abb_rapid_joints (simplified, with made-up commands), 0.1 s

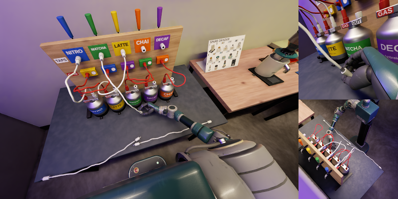R joints 5 36 -33 80 137 -37 -55, 460 -61 55, -5 89 -45, 93 22 31, 12, tips 15 33 124, 24 59 125, 7 59 125, -10 43 56, -22 42 51. Torso joints 732. Base. Head -16 56. Camera 121 -24 721, 54 -15 -83, -28 -96 0
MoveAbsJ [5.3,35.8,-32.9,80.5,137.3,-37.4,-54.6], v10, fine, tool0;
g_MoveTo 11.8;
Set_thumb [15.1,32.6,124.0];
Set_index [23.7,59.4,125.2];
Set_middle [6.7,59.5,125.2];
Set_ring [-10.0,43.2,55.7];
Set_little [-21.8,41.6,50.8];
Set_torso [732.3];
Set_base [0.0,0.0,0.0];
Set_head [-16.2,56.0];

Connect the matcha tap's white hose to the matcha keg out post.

MoveAbsJ [2.4,41.5,-38.2,93.1,133.2,-20.0,-43.7], v600, fine, tool0;
g_MoveTo 0.4;
Set_thumb [17.2,56.9,114.8];
Set_index [21.0,45.7,120.3];
Set_middle [5.6,46.4,119.1];
Set_ring [-10.2,43.5,55.6];
Set_little [-21.4,41.6,50.8];
